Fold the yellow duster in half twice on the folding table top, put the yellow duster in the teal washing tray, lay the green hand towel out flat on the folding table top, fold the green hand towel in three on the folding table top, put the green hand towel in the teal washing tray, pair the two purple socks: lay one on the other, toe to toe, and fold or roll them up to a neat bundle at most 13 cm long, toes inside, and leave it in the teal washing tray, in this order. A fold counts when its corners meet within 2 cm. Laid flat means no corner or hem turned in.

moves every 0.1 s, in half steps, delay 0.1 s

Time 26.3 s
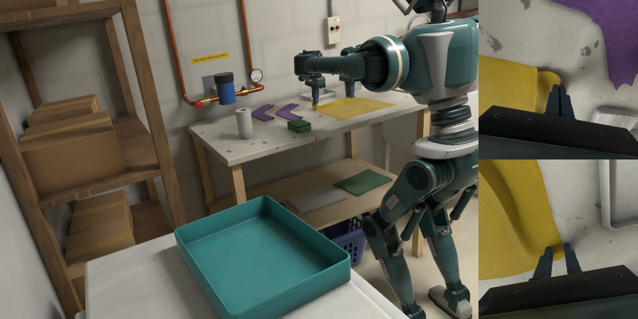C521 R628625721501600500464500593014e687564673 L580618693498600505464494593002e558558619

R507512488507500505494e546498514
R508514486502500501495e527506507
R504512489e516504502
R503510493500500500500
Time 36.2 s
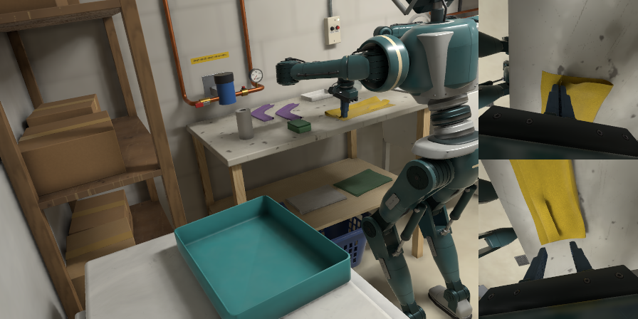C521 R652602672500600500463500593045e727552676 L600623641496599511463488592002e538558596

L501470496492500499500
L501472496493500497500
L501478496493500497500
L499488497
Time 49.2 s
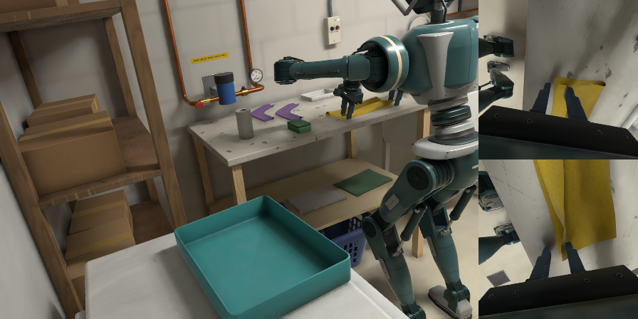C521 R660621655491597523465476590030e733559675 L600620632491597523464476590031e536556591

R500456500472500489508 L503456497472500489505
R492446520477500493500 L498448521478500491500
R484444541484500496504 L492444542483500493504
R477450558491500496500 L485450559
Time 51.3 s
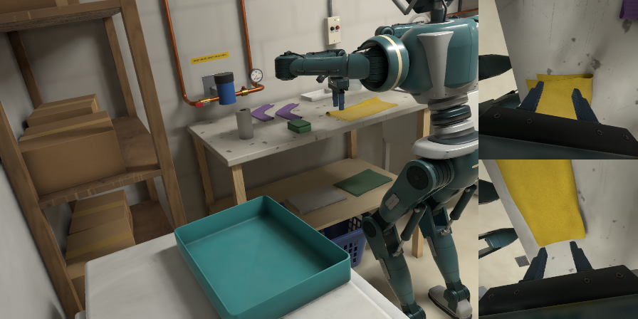C521 R653602672499600500464500593045e729551676 L595615643500600500490500599056e537555594

L499538493500510500500
R500498500 L499530497500504500503
L500522500
L500514500
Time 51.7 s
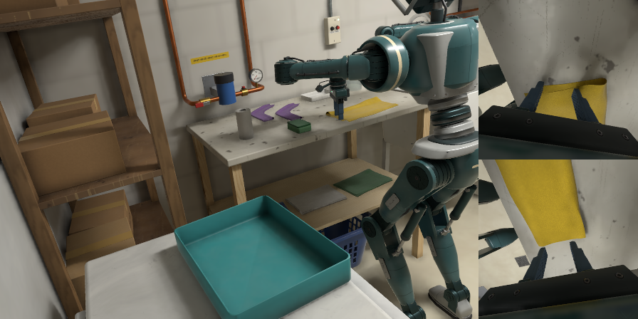C521 R653602672499600500464500593045e729552676 L594624641500600500499500600058e537558593

L500514500500500500497
hold
hold
hold
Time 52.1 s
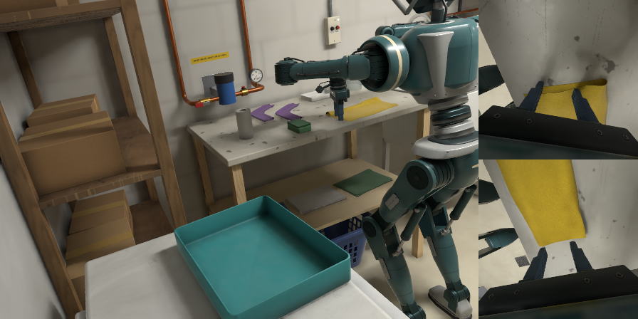C521 R653602671499600500464500593045e729551676 L594624641500600501499499600056e537559593

hold
L499512502500496500505
L497512503500492500509
L497512503498492499500
L497512501500492500504
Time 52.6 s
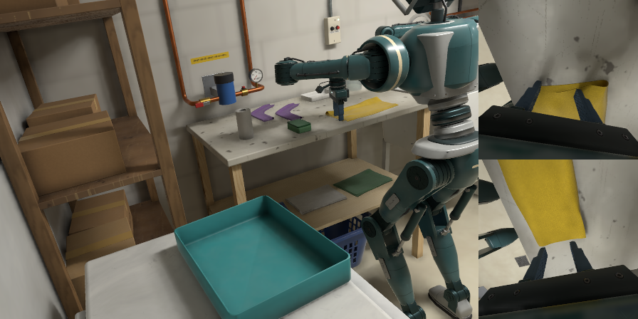C521 R653602671499600500464500593045e729552676 L594624642500600501496499600065e537559593

L497512503500492500500
L497512503500494500505
L496512505500494500500
L495512502499494502504
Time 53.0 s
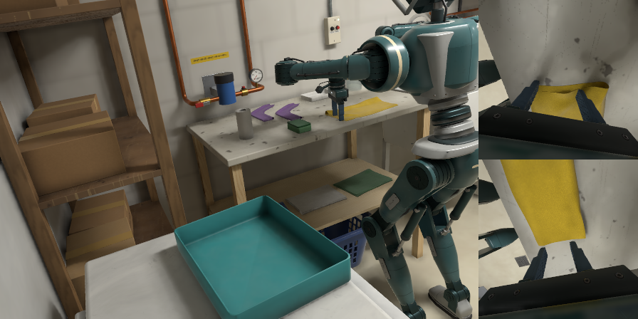C521 R653602671499600500464500593045e729551676 L594624642501600501492499600073e537559593

L494512504499492502500
L495512502500494500505
L494512504500494500500
L495512502500494500504
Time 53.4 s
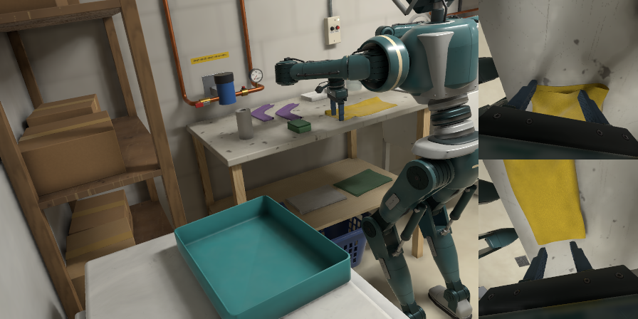C521 R653602671499600500464500593045e729551676 L593624643501600501488499599080e537559593

L494512504500494500500
L495512502499496502500
L497512503499496502500
hold
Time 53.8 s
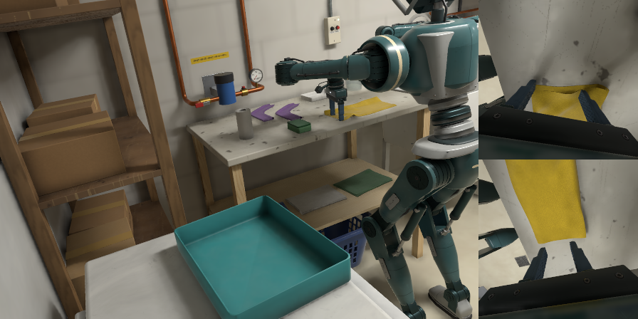C521 R653602671499600500464500593045e729551676 L593624644500600501485499599084e537559594

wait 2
L498506499
L497498501500498500497
L497482501
L501464503500496500490
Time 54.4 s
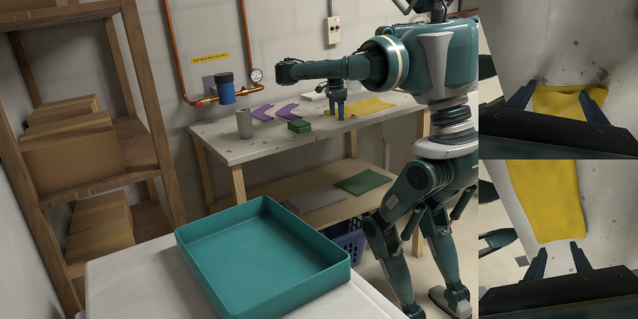C521 R653602672499600500464500593045e729552676 L593624644500600501484499599081e537558593

L509444506500490500488
L513434512500482500479
L514432514498478499500
L516436515498478499484e515464521
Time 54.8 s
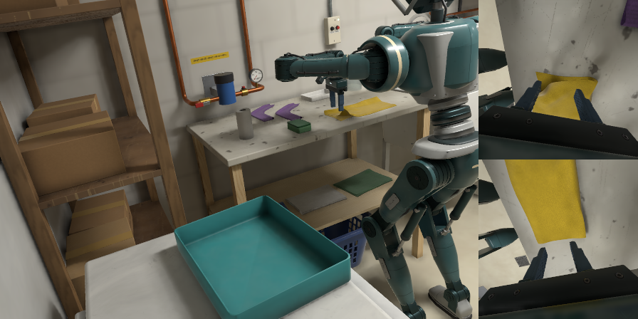C521 R653602672499600500464500593045e729551676 L594613646500600501476499597060e538554595

L512452513498482499500
L508470507500488500500
L503488503500494500500
L502498501
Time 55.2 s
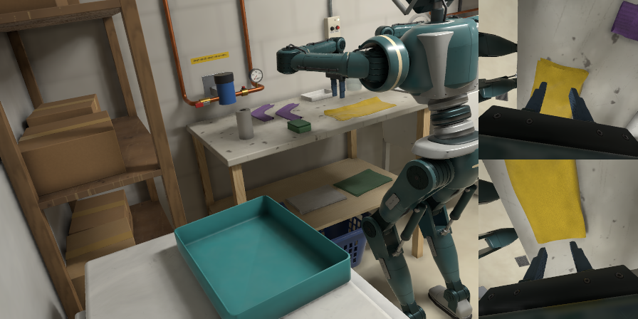C521 R653602672499600500464500593045e729551676 L597602648500600500463500593044e540548598

hold
L500500500
hold
R501500498500504500500 L502500505500504500500
R501500496500508500500 L508500512500508500500
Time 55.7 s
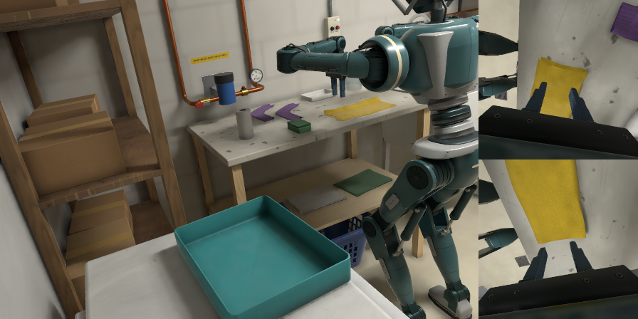C521 R653602671499600500464500593045e729551676 L597602648500600500463500593044e540548598

R505498493500514500500 L517500522500516500500
R506498491500522500500 L522498530500524500500
R505498487500530500500 L527498539500528500500
R506496485500532500500e505490498 L530498544500532500500
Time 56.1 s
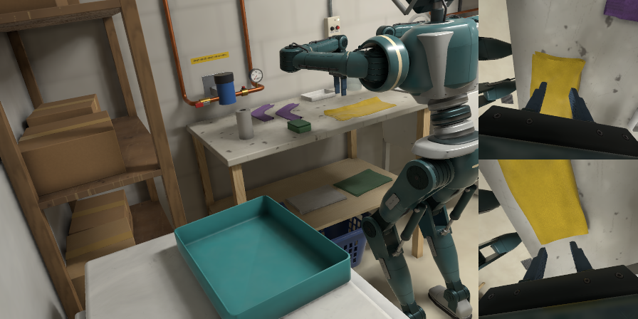C521 R654601669499600500481500598045e730551675 L602601655500600499480501598044e545549605

R508496486500534500500e503488497 L533496546502534501500
R509498484500534500500 L533496546502534501500
R509498484498534499500 L533496546502534501500
R506496485498534499500 L533498546500534500500
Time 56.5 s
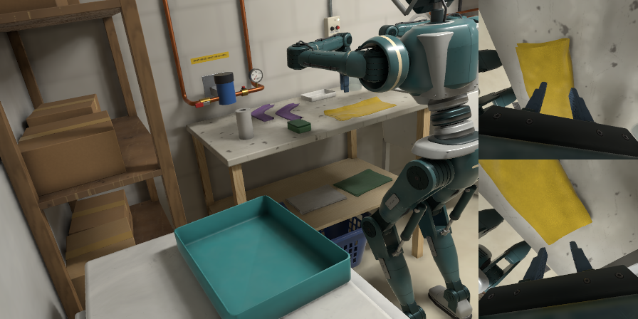C521 R656601666499600501503499600045e731550675 L608601664500600499503501600044e551549612

R506496485500534500500 L531498545500534500500
R508498486500534500500 L531498545502534501500e541494532
R509498484500532500500 L533496546502534501500
R509498484500532500500 L533496546500534500500
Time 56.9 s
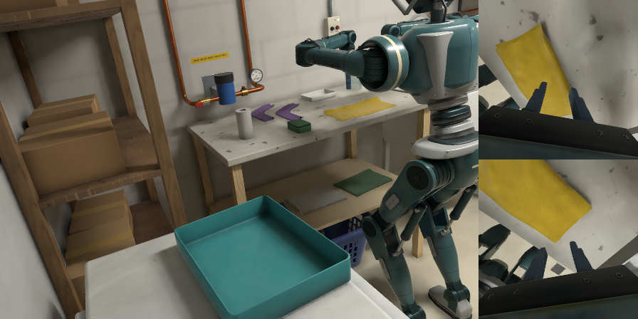C521 R658600662500600501532499595045e732548675 L617600675500600499532501595044e564548622

R506498485498534499500 L535500542500534500500
R504500489498534499500 L535502536502532501500
R505508493499534502500 L538508528502532501500
R503514497499534502500 L543512522500534500500
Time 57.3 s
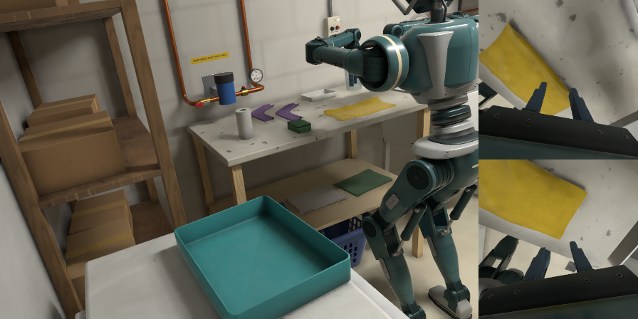C521 R659600660499600500556500583045e734548674 L625600683499600499555501583044e574549628

R502518501497532501500 L546518514499534502500
R500522504497532501500 L546522508499534502500
R500522506497534501500e503504499 L548522504499534502500
R498522506499534502500 L550524505499534502500
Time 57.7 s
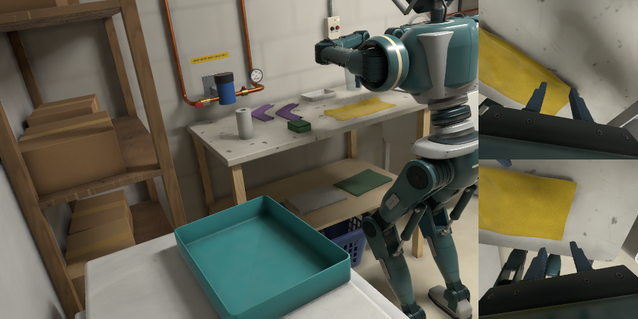C521 R659604660499600499573502568045e734550674 L634604686498600499573502568044e582551631

R500524504499534502500 L550524505499534502500
R500524504499532504500 L547522506499532502500e546502510
R500520504499528504500 L542520504499528502500e542502508
R499516502497524501500 L535516503499524502500
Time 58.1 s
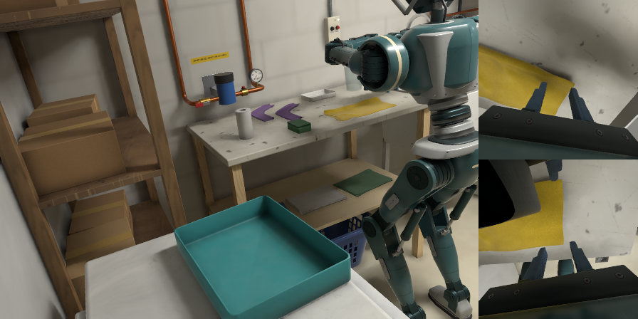C521 R659609662496600499588504547045e735552674 L645609687496600498588504547044e592553634

R499512502498518499500 L525512502499518502500
R499508502500512500500 L516508502500510500500
L508504501500504500500
L502500501500502500500
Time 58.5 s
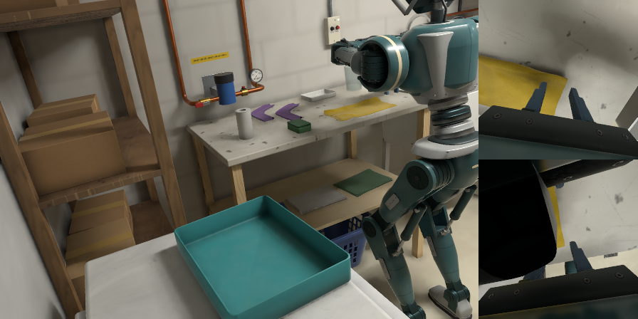C521 R659612662496600498593504536045e736554674 L650612687495600498593505536044e599555635

R500500500 L500500500
hold
hold
R500508500 L503508499
R501516498 L505516498
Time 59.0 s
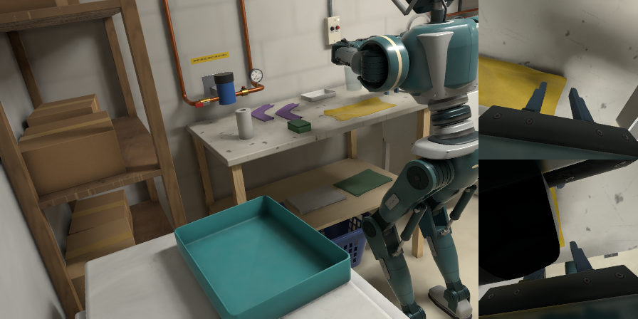C521 R659612662496600499593504536045e736554674 L650612687495600498593505536044e599555635

R501528496499502502500 L508528497500502500500
R502536494499504502500 L510536496500504500500
R501540496 L510538497
R501536498 L504536500
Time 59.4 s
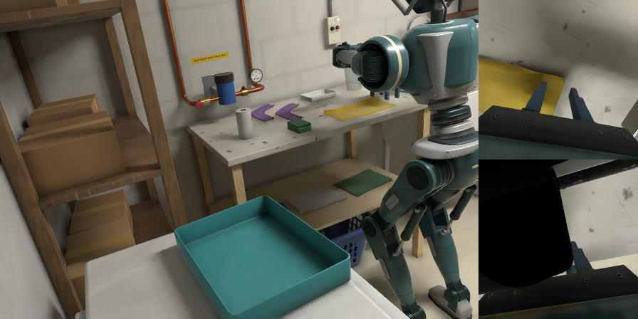C521 R659620661495600498594505535045e736558674 L652620686495600498594505534044e600559635

R500530500 L503530499
R500526500 L501524498
R500518500e496502500 L500518500
R500510500 L500512500
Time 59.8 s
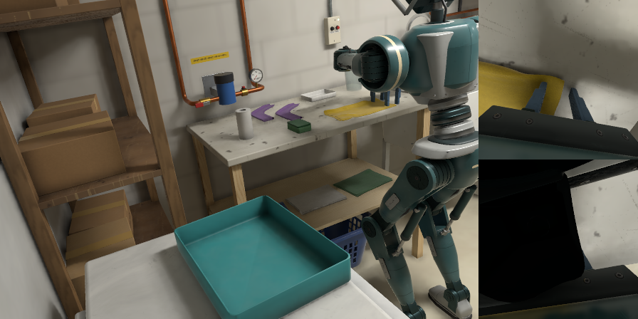C521 R659625661495600498594505535045e736560674 L652625686495600498594505535044e601562635

R500508500 L500512500
R500508500500500500500 L500512500500500500500
hold
hold
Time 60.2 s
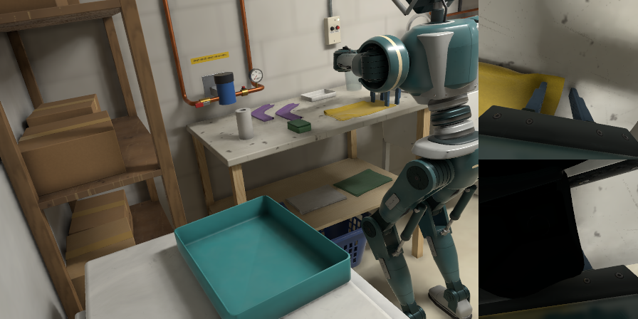C521 R659625661496600499594505534045e736560674 L652625686496600499594504535044e600562635

R496510499499500502490 L496512500500500500491
R493512497499500502481 L492512499500500500483
R489512496 L488512497
R487512495498500499482 L491512496498500499484
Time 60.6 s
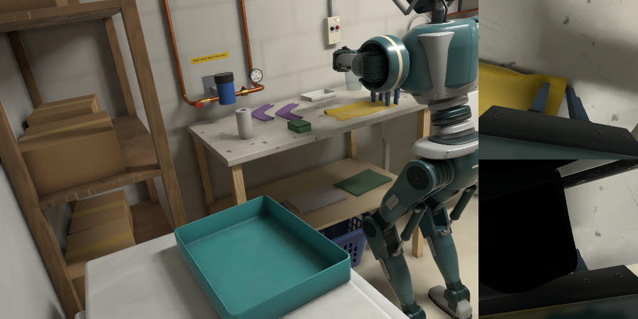C521 R659625660495600499594505535031e735560674 L651625686495600499594505535030e599562635

R493512497500502494500 L493514497500502496500
R493514497502500490490 L490514498504502491490
R491514496503500486490 L486514497505500487490e457504494
R490514494504500484492 L484516496503500486493
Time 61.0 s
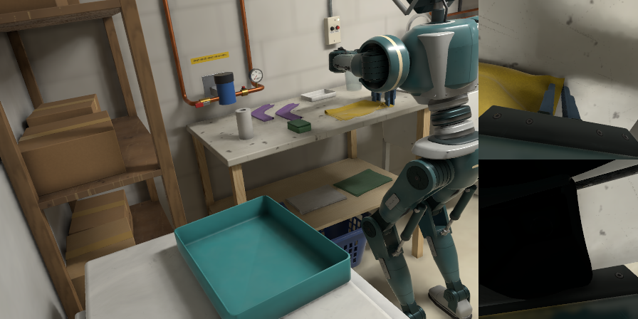C521 R657625660499600501594500534015e731560675 L650624685500600501594499534015e595562635

R490514494502500490493 L484516496502500490493
R491516494498500495493 L484518496500500496495
R495516496497500497493 L487518499497498501495
R495514496498500499494 L490516498
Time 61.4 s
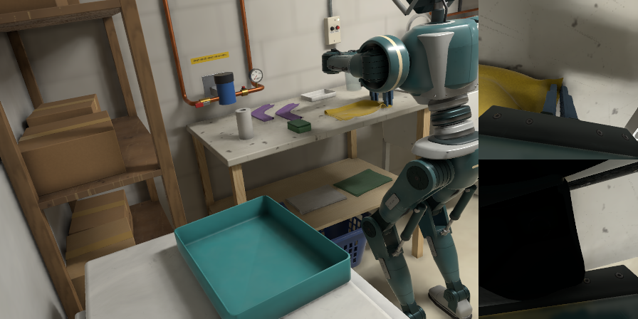C521 R655624659505600503594494534012e724559677 L648624684506600503594493534004e588562633

R493508497 L490508498
R488500493 L486500497
R480484490 L477484493
R473468487 L469468492
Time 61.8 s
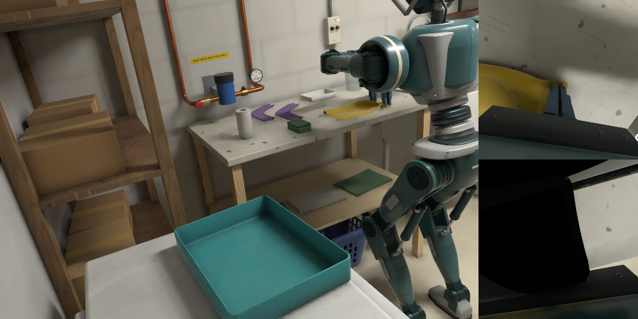C521 R652623658505600502594494534003e721558677 L645623683506600502594494534002e585562633

R469460485500500500495 L468460489
R470460488499500502500 L472460489
R479470494 L480470492
R486482497 L487482495
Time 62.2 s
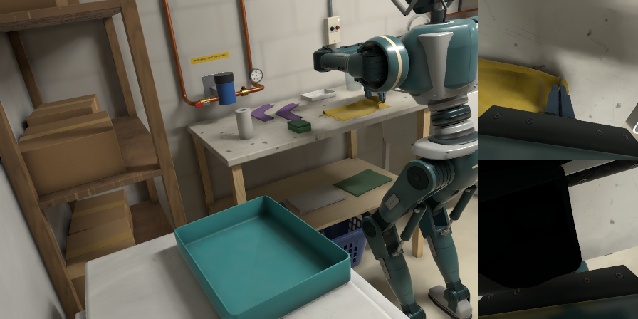C521 R646615656505600502594495534002e716555678 L639615681506600502594494534002e580558631

R494492498 L492492499
hold
L500500500
hold
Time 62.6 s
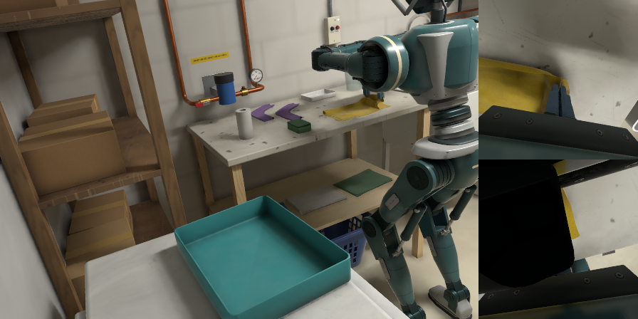C521 R645614655505600502594495534002e714554678 L638614681506600502594494534002e578557630

hold
hold
R504502501499500504500 L506502502499500504500
R511506504497500507500 L513506505497500507500
R522510509496500511500 L522510509495500513500
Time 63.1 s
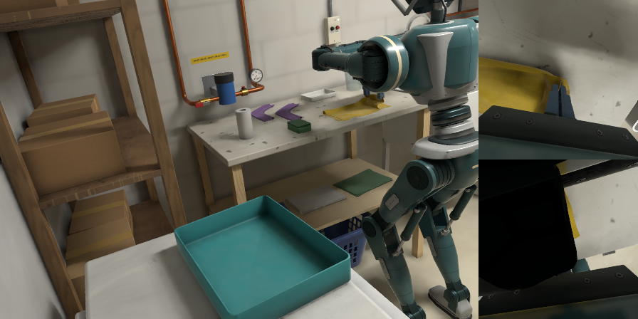C521 R645614656504600502594496534002e716554678 L638614681505600502594495534002e579557631

R528512511493498517500 L528514511494502519500
R530514512492498520500e581516487 L530516510493502523500
R528518511491500522500e578516482 L529518509490500524500
R522520509491500522500 L523520507490500524500
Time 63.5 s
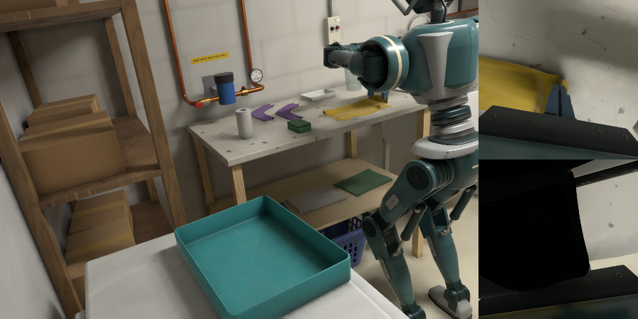C521 R652617658489599496593511534002e734559675 L645617683489599496593512533002e598557635

R519520507494500521500 L517520507494500521500
R513514505495502517500 L511514504496500516500
R508510501496500511500 L507508503498500510500
hold
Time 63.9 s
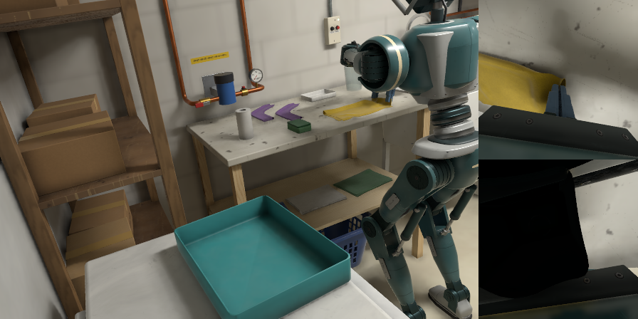C521 R655620659475596491591526533002e744562671 L648620685475596491591527532002e611559635

L500502500499500502500
hold
hold
hold
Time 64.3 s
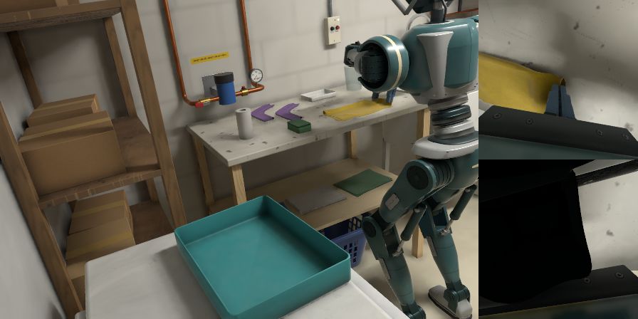C521 R655621659474596490590527533002e745563670 L648621685473596490590528532002e612559635

R494502500503502493500 L500502500504500491500
R488504497506502485500 L498502499507500483500
R481506493507500477500 L494504500510500476500e436496502
R480508490509500471500 L497508501510498470500
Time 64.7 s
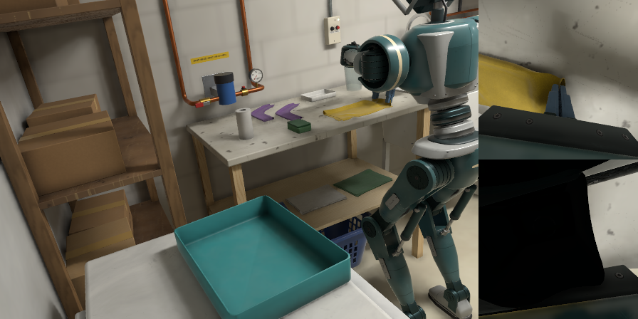C521 R654621659480598493592521533002e740562672 L648621685479598493592522533002e607559635

R481510493512502470500 L498510499510500470500
R487514495510500474500 L498512499509500473500
R495516496506500481500 L500514500506500481500
R501516498503500488510 L500516500504500489506
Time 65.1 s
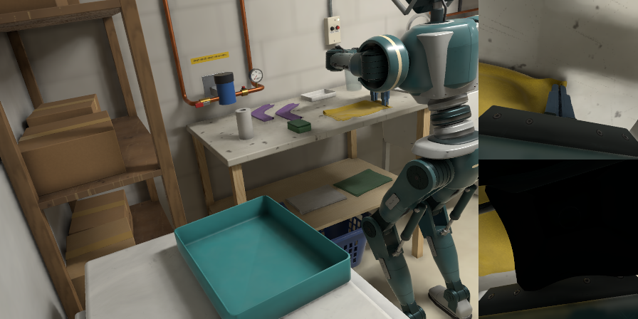C521 R650624658503600502594497534002e720560677 L647623685503600501594497534003e590562634

R503510499500500494506 L504512501502500494500
R506506500501500498514 L506506502501500498516
R509506504 L509506504
R513506505498500499523 L509508504499500502515
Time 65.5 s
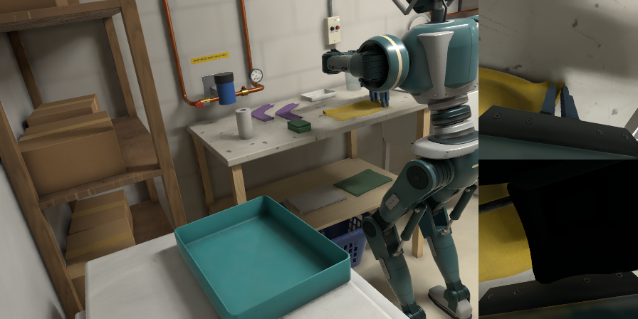C521 R651624658507600503594493533010e720560677 L649624685507600503594492534018e589562633

R513506505 L513506505
R513506505500500500516 L511508504498500499516
R513506505500500500500 L513506505
R511506504500500500508 L511508504499500502510
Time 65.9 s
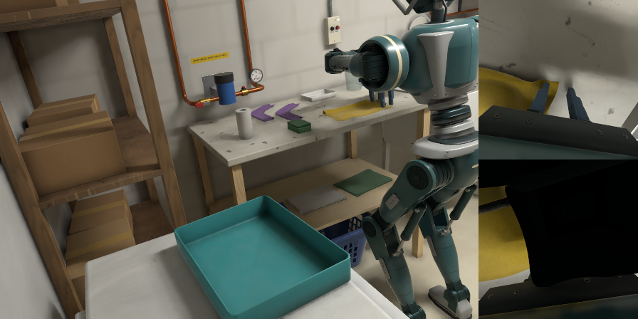C521 R654624659506600502594493533040e723560677 L651624686507600502594492534043e592563634

R511508504499500502500 L509508504499500504500
R509510504498500506500 L507510503498500506500
R507510503496500509500 L507512503496500509500
R505512504496500511500 L504514501495500513500
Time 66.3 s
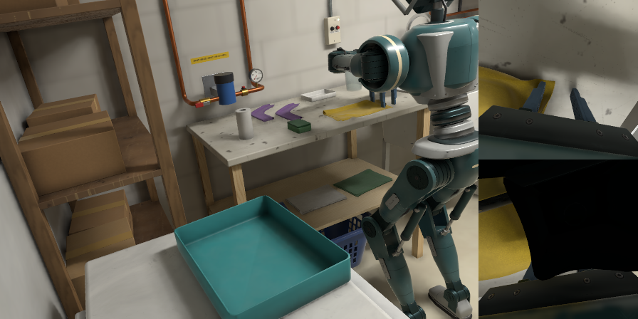C521 R655624659504600501594496533046e726560676 L653624686504600501594496534049e596562635

R505512504496500511500 L504512501496500511500
R505512504497500507500 L504512501497500507500
hold
R503512503500500500500
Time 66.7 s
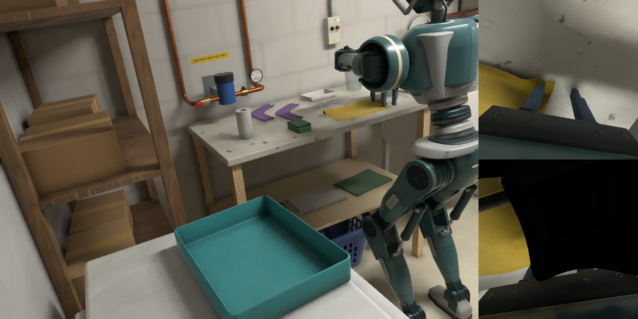C521 R655625659495600498594505533045e732562675 L653625686496600498594505535049e602562635

hold
L502510501499500502500
hold
R503510503
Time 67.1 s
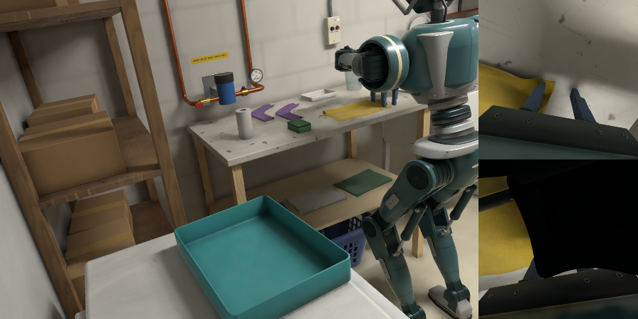C521 R655625659495600498594505533046e732562675 L653625686495600498594505535049e602562635

R502508501502500494500 L502510501501500498500
R502506501505500487497e471486508 L502508501502500494500
R500502500505500483500 L502506501504500491500
R500502500505500483492 L502506501504500491500
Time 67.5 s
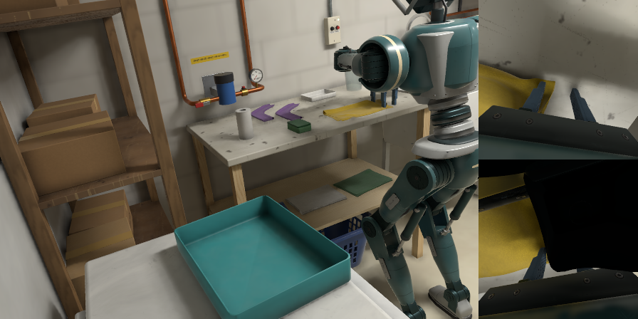C521 R655625659500600500594500533043e728560676 L653624686497600499594503535049e600562635

R496504499503500488500
R496504500503500493490
R492506499502500494500
R492506499502500494492
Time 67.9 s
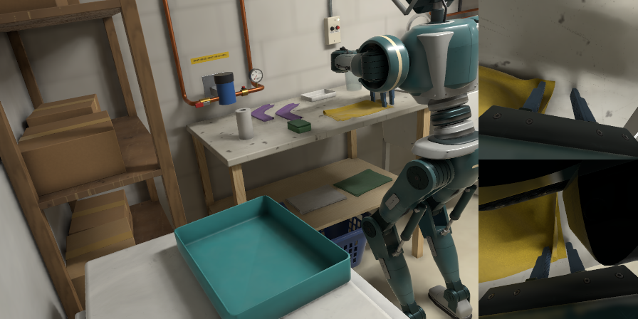C521 R654624659509600503594491533026e722559677 L653624687501600501594499535049e598562635

R492506499502500494500
R494506498
R496508499499500504500
R497508501496500509500
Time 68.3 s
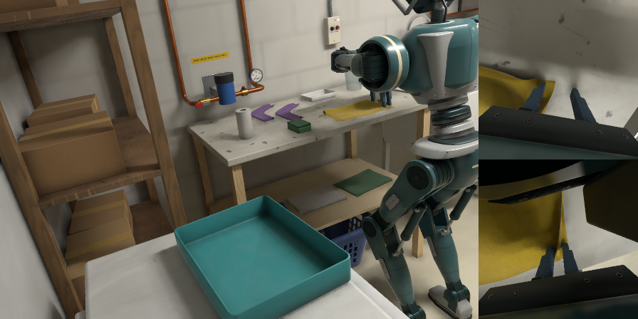C521 R653624658512599505593487533017e717558678 L653624687501600501594499535049e598562635

R499510502495500513500
R499512502494500515500
R499512502494500515500
R499512502497500514503
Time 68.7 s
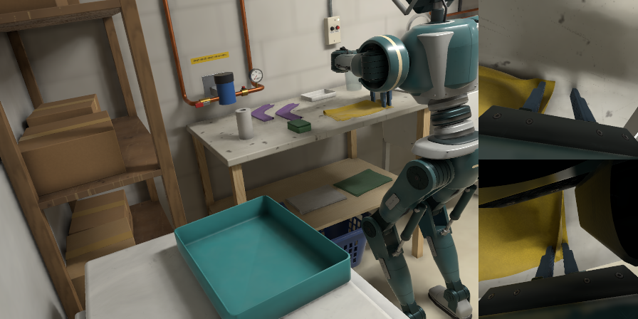C521 R652625658504600501594496533017e723560677 L653624686501600501594499535049e598562635

hold
R497512501499500502504
R496512500
R496512500500500500504
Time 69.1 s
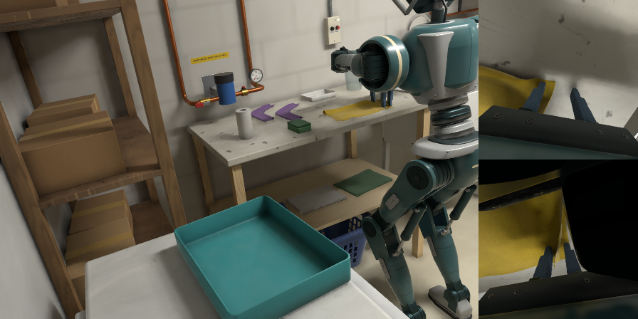C521 R652625658498600499594502533023e726561676 L653624686501600501594499535049e598562635

R496512500
R496512499499500502504
R496512499
R496512500498500499504
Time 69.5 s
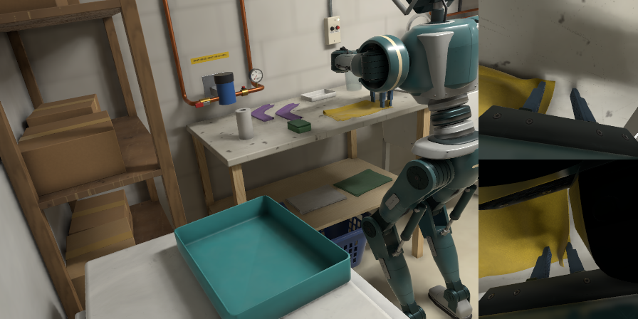C521 R652625658498600500594502534029e725561676 L653624686501600501594499535049e598562635

hold
R496512499500500500503
hold
hold
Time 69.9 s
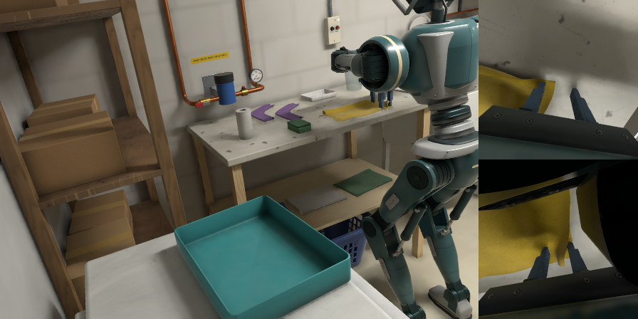C521 R651625658499600500594501533035e724561677 L653624687501600501594499535049e598562635

R502510501 L504508501
R506510502 L507508503
R511510504 L509508504
R517510507 L511508504
